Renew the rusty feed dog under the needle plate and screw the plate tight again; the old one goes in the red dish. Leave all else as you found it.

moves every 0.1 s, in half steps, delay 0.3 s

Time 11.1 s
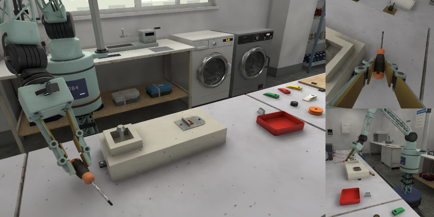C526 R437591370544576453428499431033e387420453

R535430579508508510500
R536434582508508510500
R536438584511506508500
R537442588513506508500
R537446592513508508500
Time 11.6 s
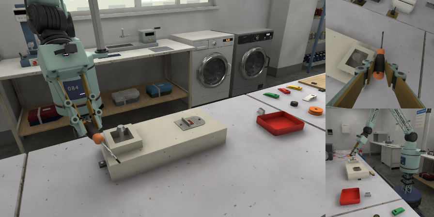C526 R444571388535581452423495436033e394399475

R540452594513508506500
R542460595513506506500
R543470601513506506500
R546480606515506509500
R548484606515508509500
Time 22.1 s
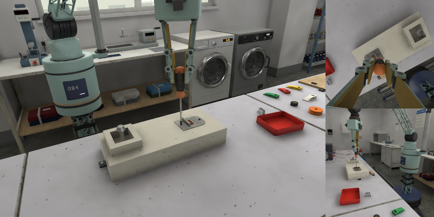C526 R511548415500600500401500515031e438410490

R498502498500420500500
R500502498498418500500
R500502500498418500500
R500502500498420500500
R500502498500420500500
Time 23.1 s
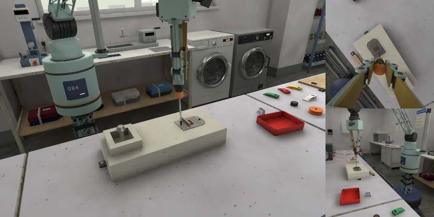C526 R511548415500600500478500402031e438411490

R500502498500420500500
R500502500498420500500
R502502500500418500500
R502502500500418500500
R502502500500420500500
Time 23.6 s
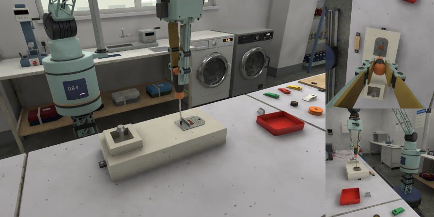C526 R511548414500600500551500414031e438411490

R502502500500420500500
R502502500500420500500
R500502500500420500500
R500502500500420500500
R502502498500420500500
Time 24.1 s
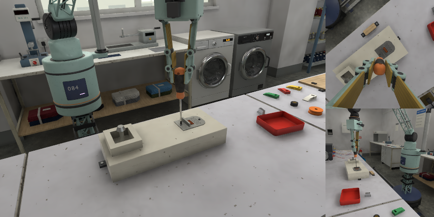C526 R512548414500600500594500465031e438411490

R502502500500420500500
R500502500500434500500
R500502500500466500500
hold
hold
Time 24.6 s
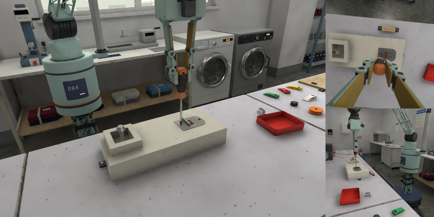C526 R512548414500600500590500544031e438411490

R500498500500516500500
R500496498500534500500
R500496498500556500500
R500496500500572500500
R500498500500580500500
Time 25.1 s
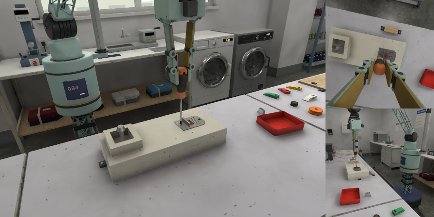C526 R512548414500600500589500546031e438411490

R498498500500580500500
R498500500500580500500
R498500500500580500500
R500498500500580500500
R500500500500582500500
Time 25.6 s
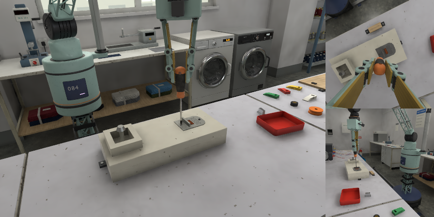C526 R512548414500600500598500479031e438411490

R498500502500582500500
R498500502500580500500
R498498502500580500500
R500500502500582500500
R500500502502580500500
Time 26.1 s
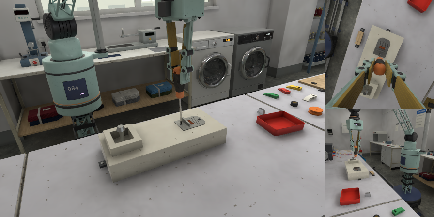C526 R511548414500600500557500418031e437410490

R500500502502580500500
R500500500500582500500
R500500500500582500500
R500498502500580500500
R500500502500580500500
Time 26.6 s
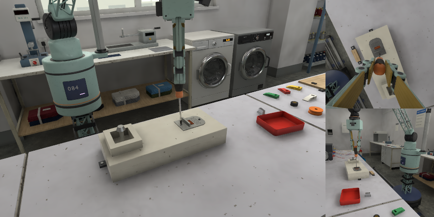C526 R511548415500600500485500401031e437410490

R502500502500582500500
R502500500500582500500
R502500500500580500500
R500498502500580500500
R500500502500580500500
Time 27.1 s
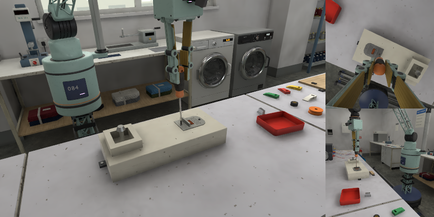C526 R511548415500600500421500439031e437410491

R502498500500582500500
R502500500500582500500
R502502500502580500500
R502502500500580500500
R502502498500580500500
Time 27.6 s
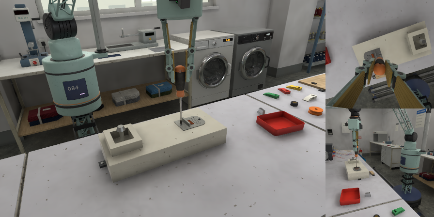C526 R512547415500600500401500511031e438410491

R500502500500582500500
R500504498500582500500
R500504498500580500500
R500504498500562500500
R500502500500530500500
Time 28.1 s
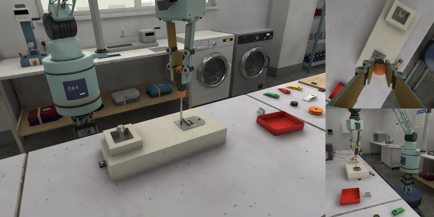C526 R512548415500600500435500576031e438410491

R500502500500508500500
hold
hold
R500502500500464500500
R500502502500430500500
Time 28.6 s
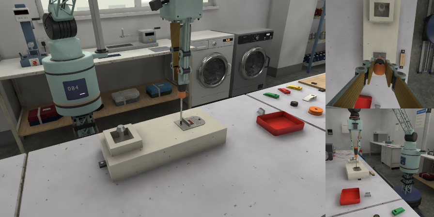C526 R512548415500600500466500594031e438411490

R500502502500416500500
R500502502500414500500
R498502500500414500500
R498502500500416500500
R498502500500416500500
